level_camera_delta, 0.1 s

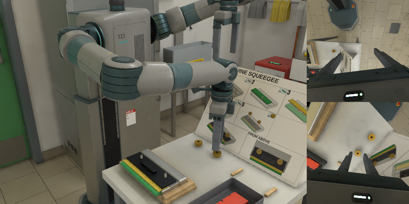R 209 526 859, 0 100 0, 38 0 92, 44. L 280 284 1146, 0 100 0, 66 0 75, 128. Base. Camera 579, -1 39 92, 100 2 0

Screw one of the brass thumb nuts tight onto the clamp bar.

R501512500 L500500500 B500500500
